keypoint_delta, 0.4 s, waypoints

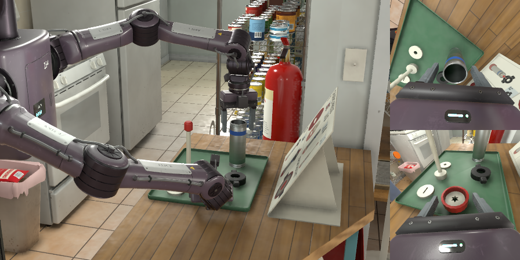R 38 702 1376, -6 44 90, 100 0 7, 85. L 138 593 1624, 0 100 0, 97 0 25, 80. Base. Camera 729, 0 35 94, 100 0 0

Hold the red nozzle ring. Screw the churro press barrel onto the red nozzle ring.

R500502503500500499500500499 L499503500501500500501501500 B500500500
